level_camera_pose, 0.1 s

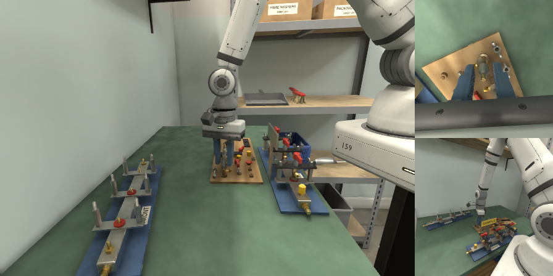R 40 261 580, 0 100 0, -91 0 42, 26. Base. Camera 320, -1 31 95, 100 3 0
R510565395500600500409500542026 B500500500

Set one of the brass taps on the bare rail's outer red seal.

R510566395500600500409500542026
